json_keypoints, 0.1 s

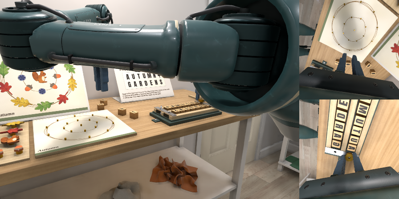R 418 -92 52, 0 1 -100, 88 48 0, 23. L 464 302 119, -1 -2 -100, 95 30 -1, 18. Base. Camera -133 480 234, 83 -49 -25, -51 -86 2
{"right": {"points": [418.5, -93.8, 172.0, 399.0, -102.7, 52.0, 436.8, -82.2, 52.0]}, "left": {"points": [464.3, 305.0, 239.0, 481.6, 308.1, 118.8, 445.7, 296.6, 119.3]}, "base": [0.0, 0.0, 0.000]}

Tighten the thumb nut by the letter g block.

{"right": {"points": [419.1, -93.1, 172.0, 408.6, -95.7, 52.1, 427.4, -89.0, 51.9]}, "left": {"points": [464.3, 305.0, 239.0, 481.5, 308.1, 118.8, 445.6, 296.6, 119.3]}, "base": [0.1, 0.1, 0.000]}
